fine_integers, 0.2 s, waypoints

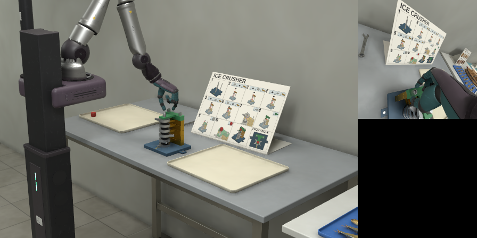R 374 -213 166, -1 -1 -100, 75 -66 -1, 13, tips 15 27 124, 16 66 125, 6 44 74, -10 40 66, -21 39 59. Base. Camera -1142 -1862 813, 66 69 -30, 72 -69 0
37419,-21277,16579,28601,12989,-236,1287,1494,2711,12406,1561,6639,12517,645,4357,7429,-1011,4048,6601,-2113,3941,5944,0,0,0

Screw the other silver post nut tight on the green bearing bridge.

37527,-21288,16630,25283,18657,-114,1317,1531,2669,12449,1576,6647,12511,641,4366,7448,-1016,4051,6620,-2141,3939,5870,-1,3,-3
